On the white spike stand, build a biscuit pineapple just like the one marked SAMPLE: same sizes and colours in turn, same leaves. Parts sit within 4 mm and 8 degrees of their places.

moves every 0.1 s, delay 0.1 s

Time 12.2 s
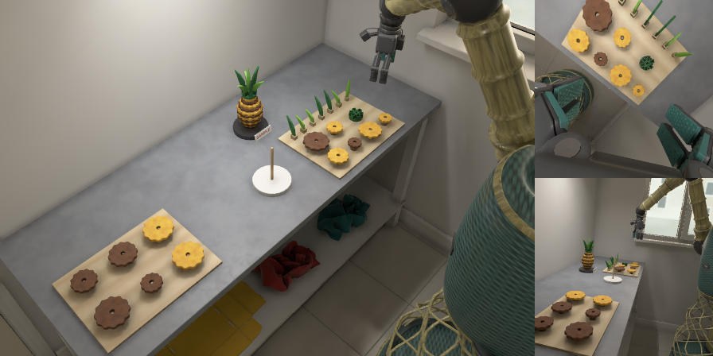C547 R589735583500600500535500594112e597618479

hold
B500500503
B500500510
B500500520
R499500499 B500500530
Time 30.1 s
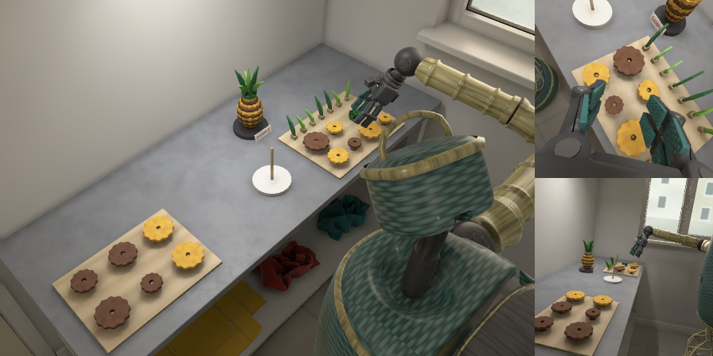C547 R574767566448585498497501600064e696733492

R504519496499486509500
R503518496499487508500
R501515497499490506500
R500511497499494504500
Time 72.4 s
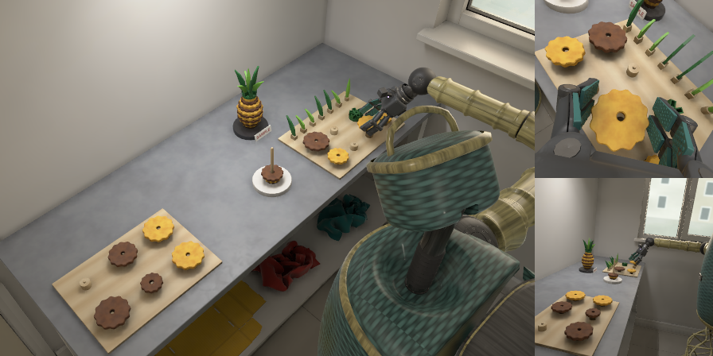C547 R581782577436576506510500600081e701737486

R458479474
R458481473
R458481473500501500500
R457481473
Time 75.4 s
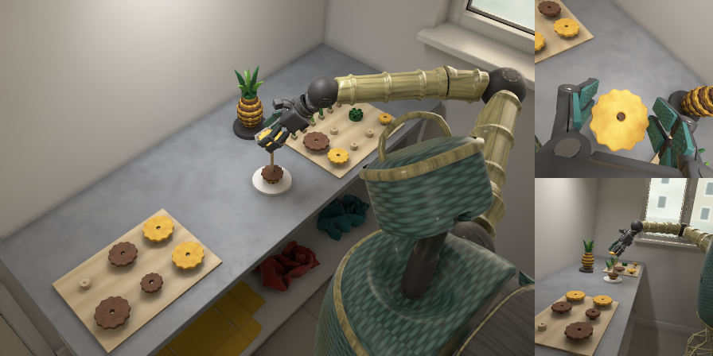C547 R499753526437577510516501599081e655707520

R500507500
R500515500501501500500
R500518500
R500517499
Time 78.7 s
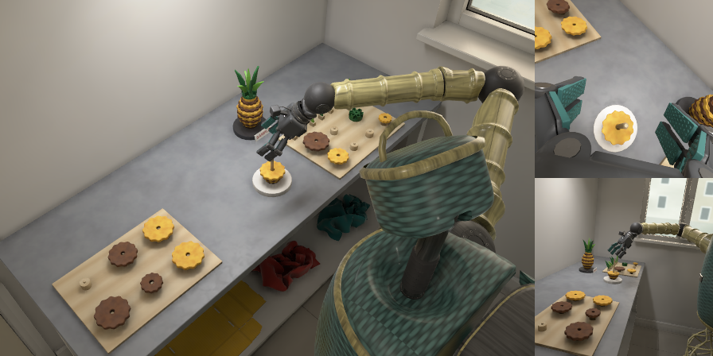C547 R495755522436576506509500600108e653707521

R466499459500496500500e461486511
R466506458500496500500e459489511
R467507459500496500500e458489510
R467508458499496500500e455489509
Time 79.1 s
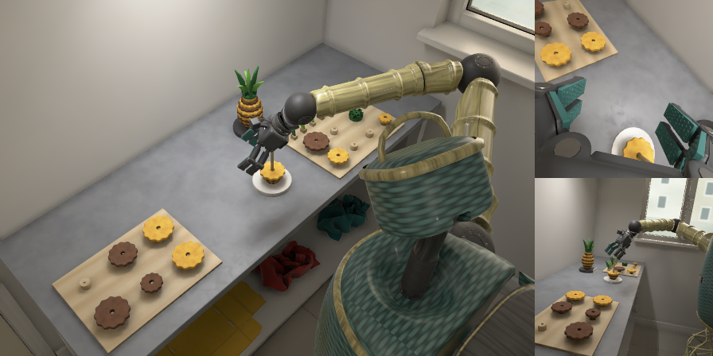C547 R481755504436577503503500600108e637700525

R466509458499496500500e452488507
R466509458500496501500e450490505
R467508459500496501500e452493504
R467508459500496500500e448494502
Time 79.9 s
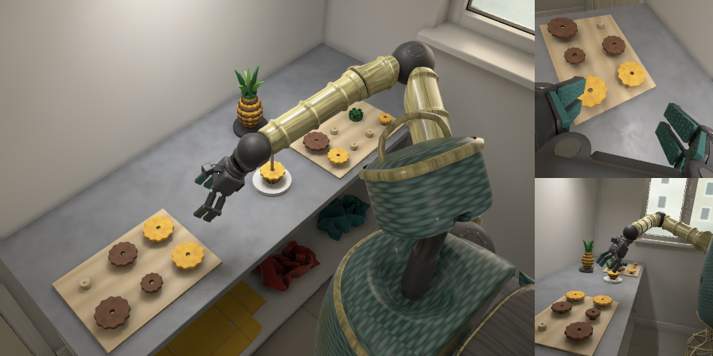C547 R451762468436577495492500600108e593692529

R467508459499496500500e448501492
R467509459499496500500e449502490
R467508460500496501500e450503488
R467508458500496501500e450503486
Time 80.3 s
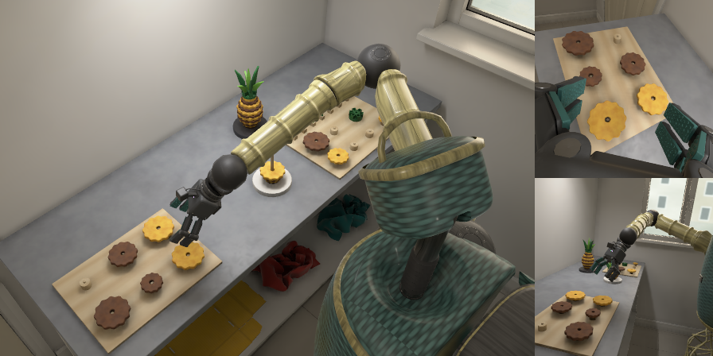C547 R436766451437577491486500599108e570692525

R467508459500496500500e450506484
R467508459500496500500
R467508460500496501500
R467508459500496501500e454507478
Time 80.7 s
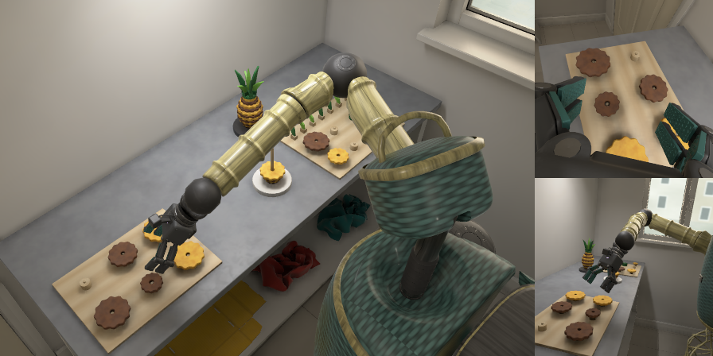C547 R422770433438577487480500598108e547693518

R467509460500497500500e456511478
R468511462500497500500
R471514465500497501500
R475517468500497501500e467514479
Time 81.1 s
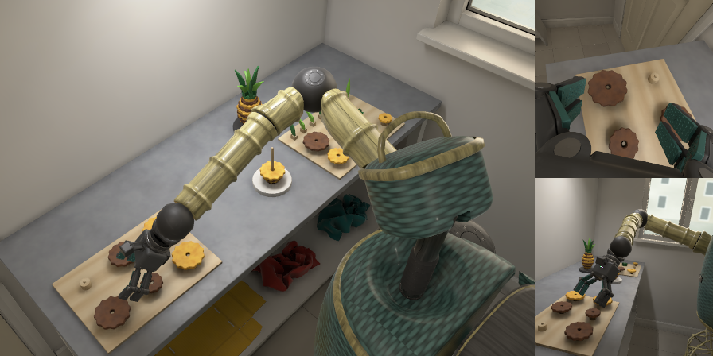C547 R407774416438577484475500597108e527697507

R480517475e474516484
R487514484500498501500
R493509492
hold
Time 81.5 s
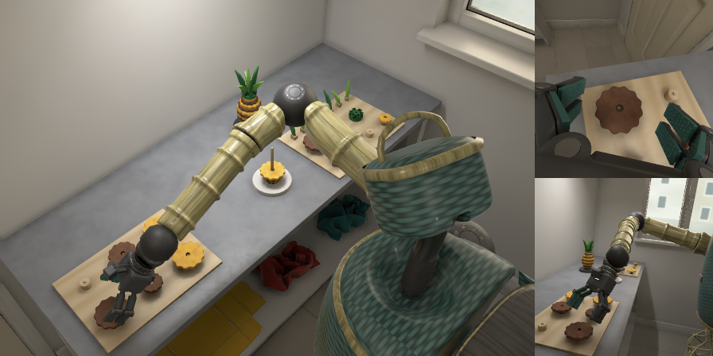C547 R400781406438577482472500596108e515702499

hold
R500500500
hold
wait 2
R501500501
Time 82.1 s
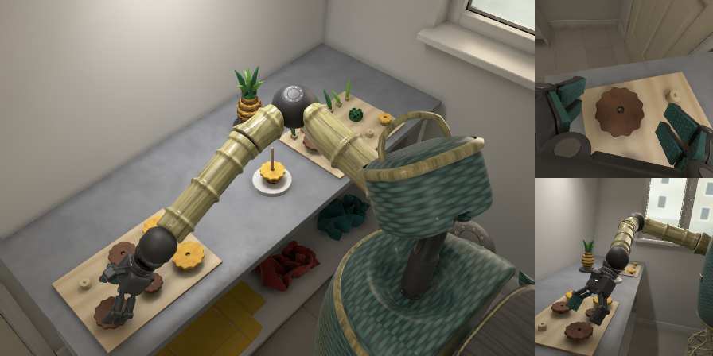C547 R399782405438576482472500596108e514703499

hold
hold
hold
R496506499
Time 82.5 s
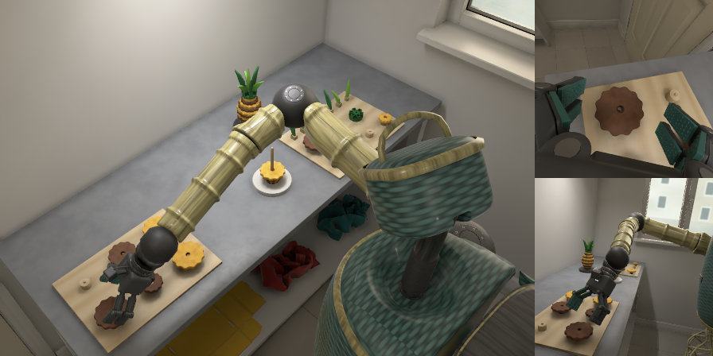C547 R399782406438576482472500596108e515703499

R492512498500499500500
R489519497
R490522497500499500500e491518496
R493519499500499500500
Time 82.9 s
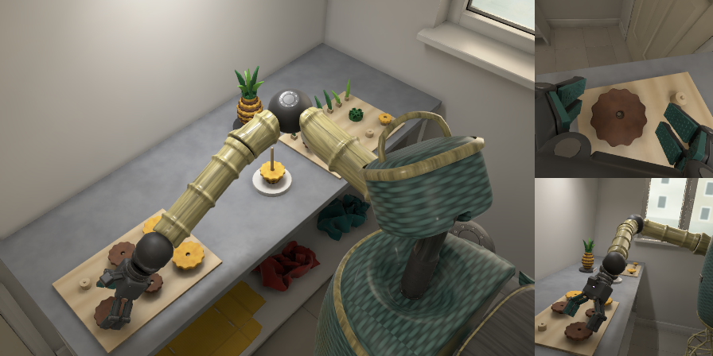C547 R396788405439577481470500596108e512706498

R496514499
R498507499
hold
hold
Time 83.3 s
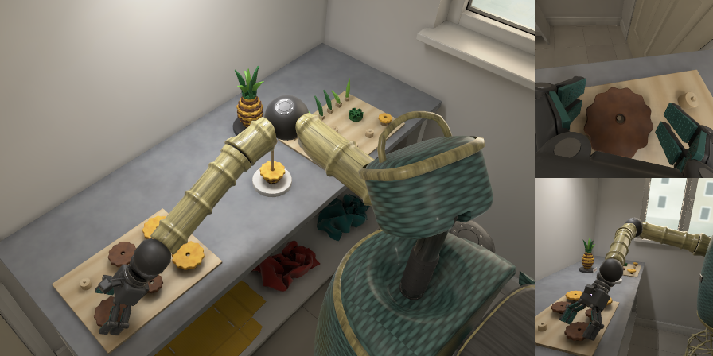C547 R394793404439577480470500595108e510711497

hold
R500500500500500500481
hold
hold
hold
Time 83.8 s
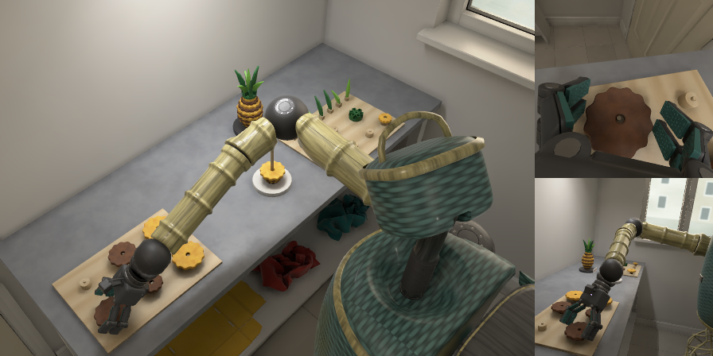C547 R394793405439576480470500595092e510711497

R500495500
R500488500
R504479504
R510472511500501500500e515483510
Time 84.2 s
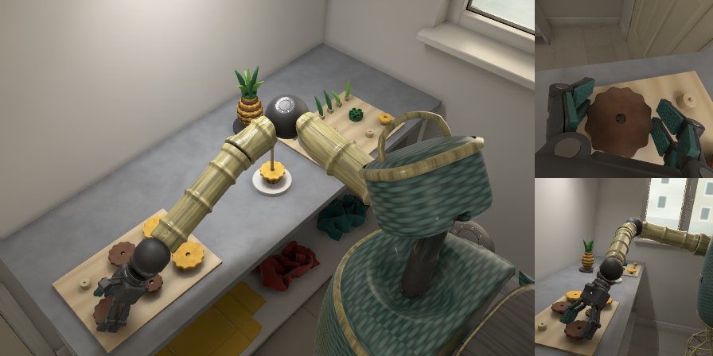C547 R394791405439577480470500595091e510709497

R518474521500502500500
R527481532500502500500
R531487537500502500500e539489528
R533489538e542491528
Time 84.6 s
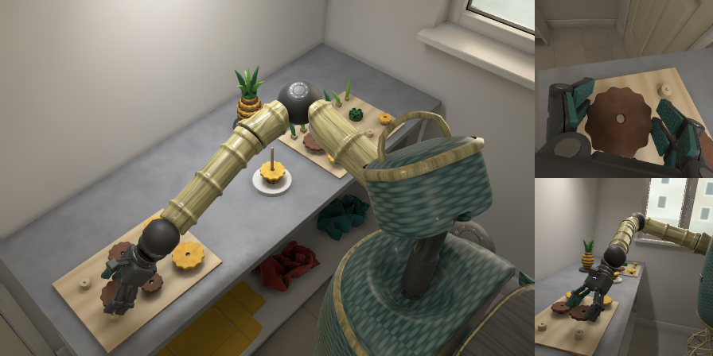C547 R402781413438576482472500596091e520702503

R533489538500502499500e543490526
R533489540500502499500e545490524
R533490539500502499500e546490522
R533489540500502500500e547492520
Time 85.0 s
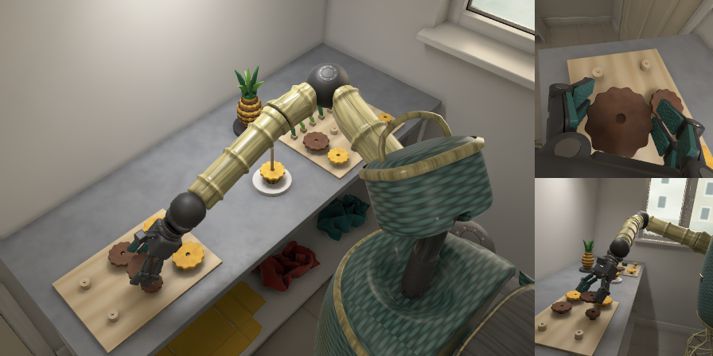C547 R416775430438576483475500597091e539698515

R532489539500502500500e547493518
R532489538500502499500e548492516
R533489539500502499500e550493514
R533489539e551495512
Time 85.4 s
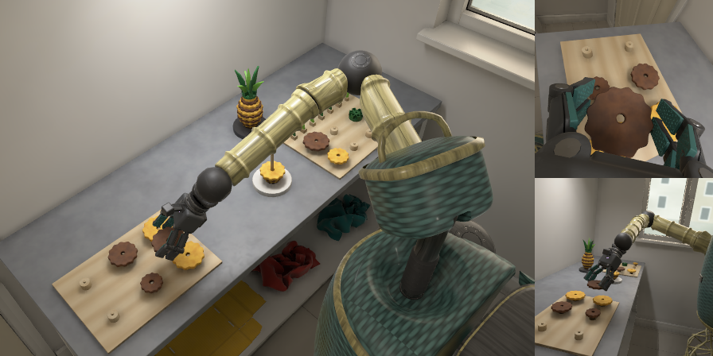C547 R431771447437576485478500598091e560694523

R532489539500502500500e551496510
R532489538e551497508
R532489538501502499500e551499507
R532488538501502499500e551501505
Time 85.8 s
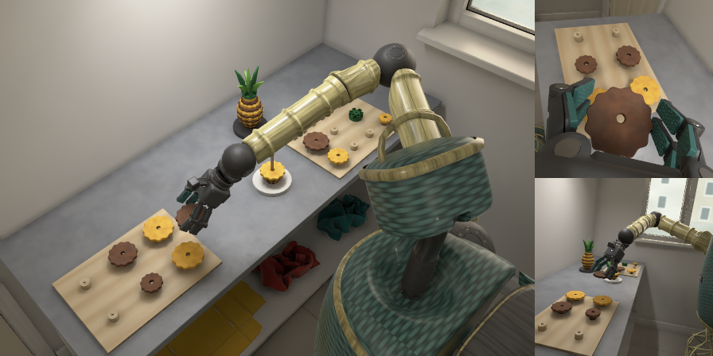C547 R445766464436576487480501598091e583693528

R532489538500502499500e551502503
R532489539500502500500e551504501
R532489539500502500500e550506499
R532489538500502499500e547507497
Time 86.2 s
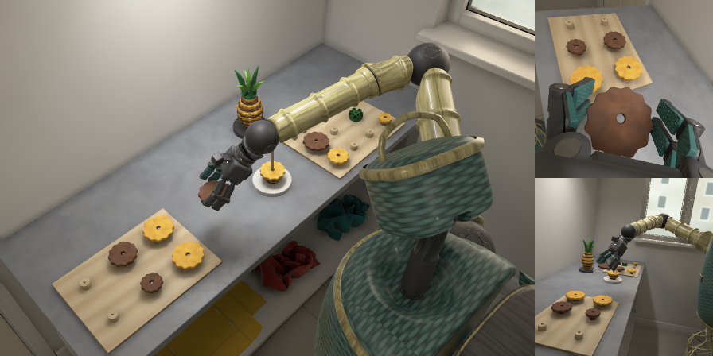C547 R460761481436576489483500599091e606694530

R532489538500502499500e547509496
R532488538500502500500e546510494
R532490538501502500500e544511493
R531493537501502500500e539511492
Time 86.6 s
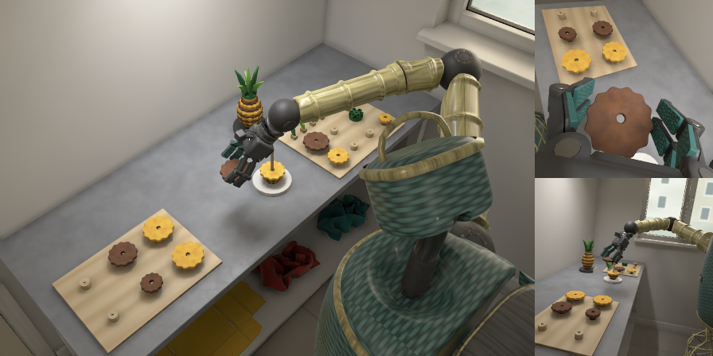C547 R474756498436576490486501599091e627698528

R529495536500502500500e536512492
R529497535500502499500e534514492
R529498533
R527500531500501500500
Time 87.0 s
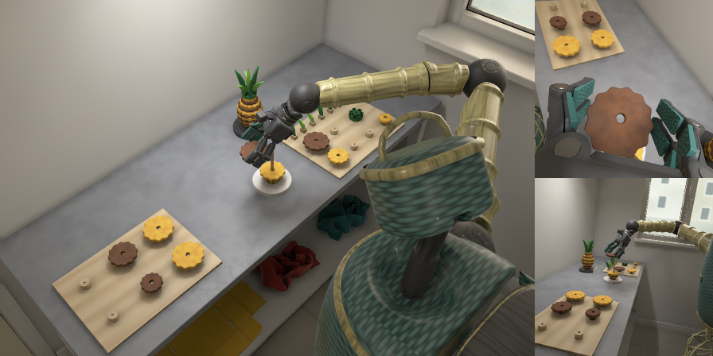C547 R487754513436576492489500599091e644704524

R522501526500501500500
R515501519
R508500510
R503500503
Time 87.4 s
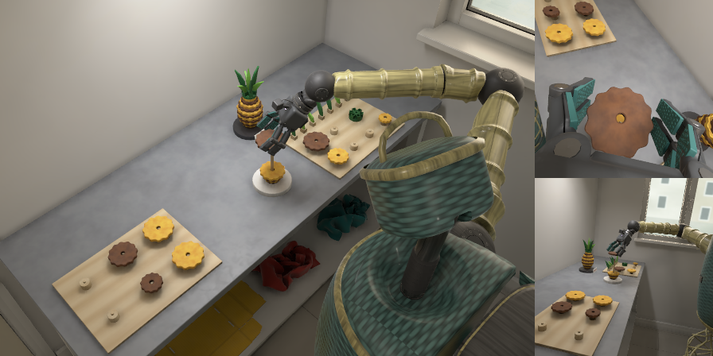C547 R497754525436576493490501599091e654708521

R500500500501501500500
hold
hold
R500506499499500499500
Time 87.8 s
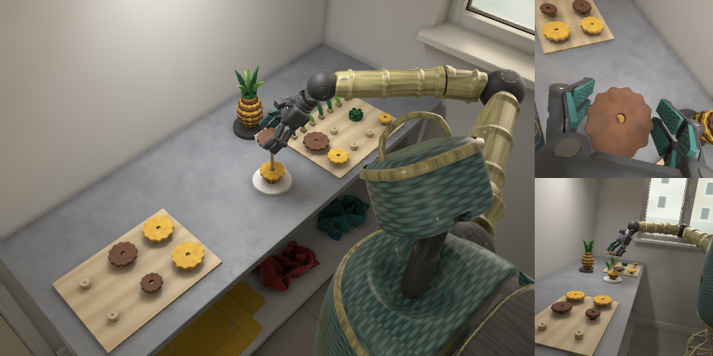C547 R498754526436576494491500600091e655708520

R501514500
R500517500499500500500
R500517500499500500500
R500515499499500500500
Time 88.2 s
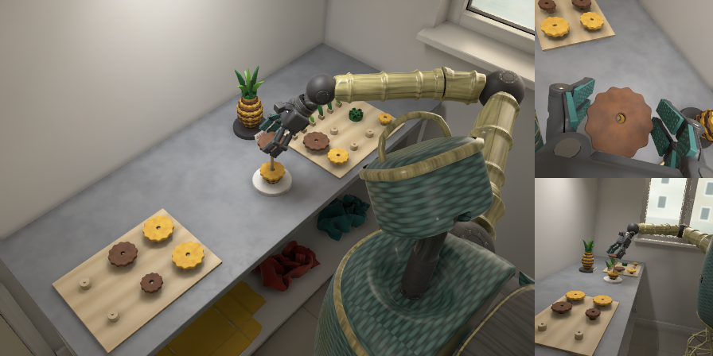C547 R498759526436577493490501600091e655709521

R500515499e501507501
R500520499e499511502
R501527500e498510502
R501532500
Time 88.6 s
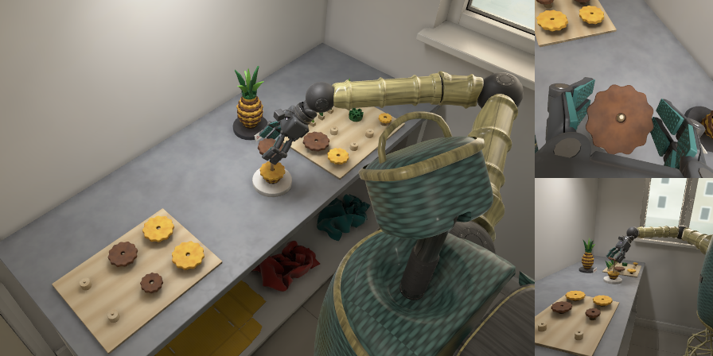C547 R498766526436577492490502600091e654713521

R501533500
R501529499
R500523500
R500516500
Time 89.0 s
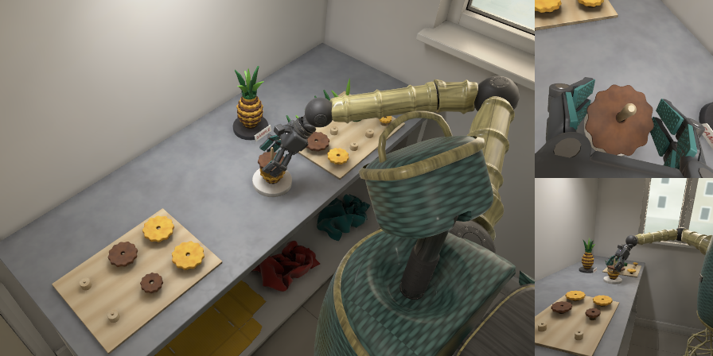C547 R498780526436576492490502599091e653716522

R500511499
hold
hold
R500499500
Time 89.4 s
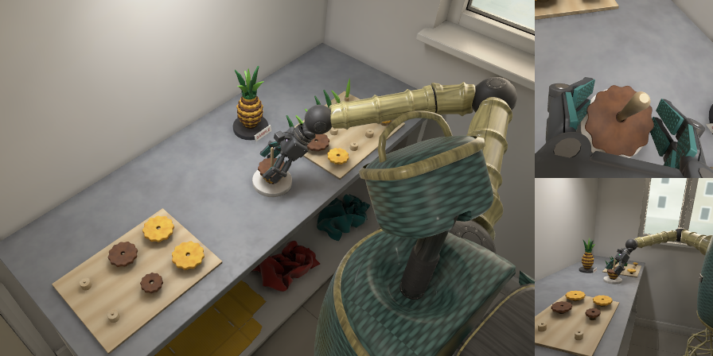C547 R499786526436577492490502600091e653717523

hold
R500500500500500500515
hold
hold
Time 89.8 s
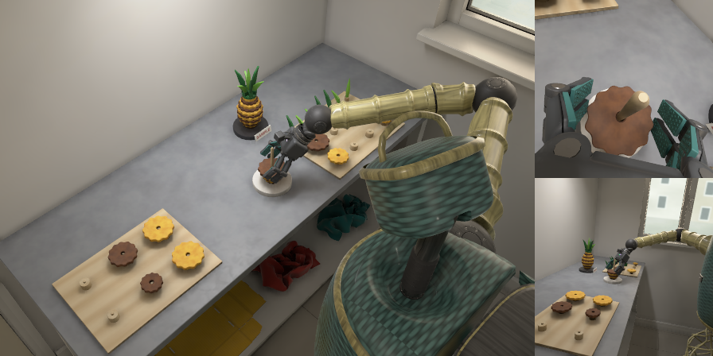C547 R499786526436577492490502600102e653717523

hold
R499498499
R499491499
R500482499
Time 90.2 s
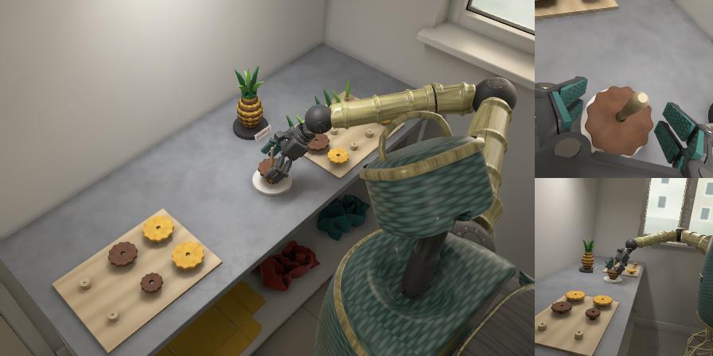C547 R499785526436577492490502600106e653717523

R500469499500499497500e500493499
R498460497501499494500
R492457489501499491500
R485459479501498489500
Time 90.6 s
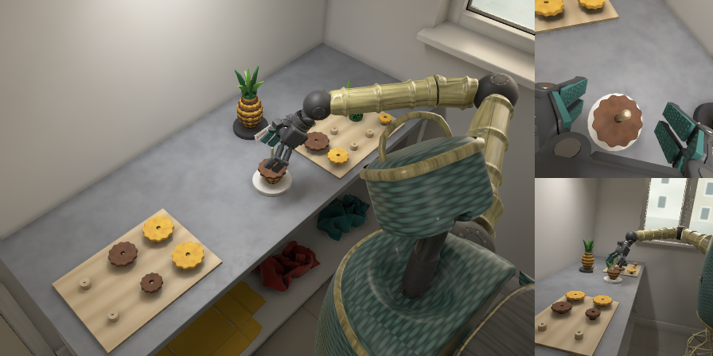C547 R498771525441580492490502599106e652713522

R476473469502498488500e458469510
R470490461502498489500e449473511
R468503458501498490500e445474509
R469508458501499490500e443476507
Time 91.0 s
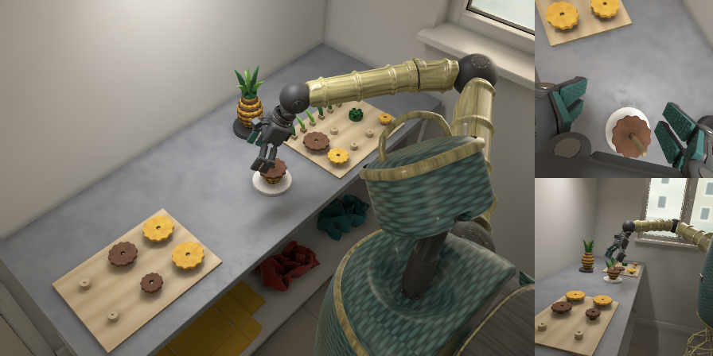C547 R488762511455589493487502599106e636700526

R468510457502499491500e439477504
R468511457502498491500e438478501
R468510457501498491500e436481498
R469510458501499491500e435483495
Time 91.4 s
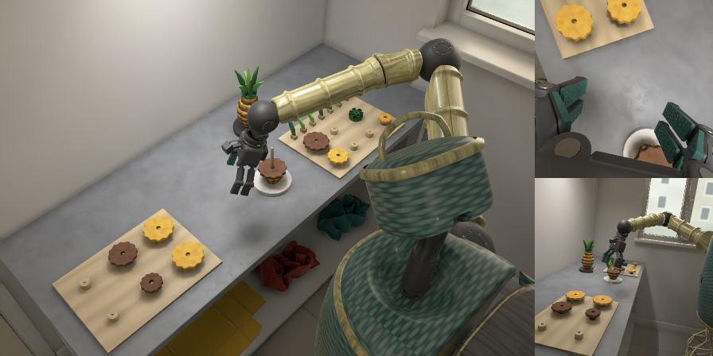C547 R474766493468595494486501599106e609690528

R469510458501499491500e436485492
R469509458501498491500e435487488
R470510458502498491500e435490485
R469510458502499492500e435492481
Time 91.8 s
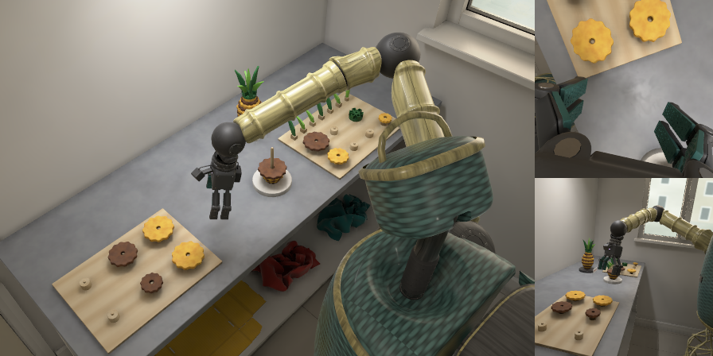C547 R460771475482598496484501599106e580683524

R470512459502499492500e438495479
R472514461502498492500e441499478
R474516465501498493500e447503479
R478518470501499494500e455506481
